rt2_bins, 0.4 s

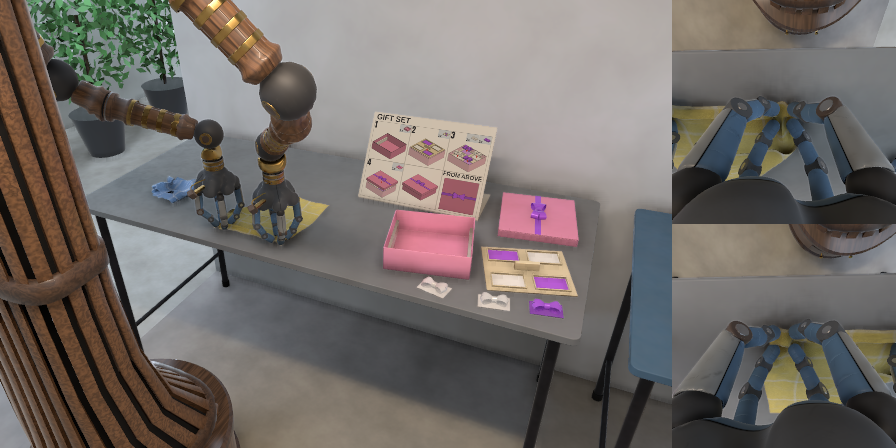R 432 -303 19, 0 1 -100, 71 70 1, 24, tips 0 -21 179, 23 0 179, 0 23 179, -23 0 179. L 433 -100 18, 0 0 -100, -70 71 0, 23, tips 0 20 178, 21 -1 179, 1 -22 179, -19 0 179. Base. Camera -677 -1068 858, 76 39 -52, 45 -89 -3

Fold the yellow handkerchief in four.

0 127 129 128 128 128 128 243 128 134 128 125 128 128 128 123 128 132 128 128 128 126 128 128 128 128 242 128 124 129 124 128 128 128 132 128 134 128 128 128 128 128
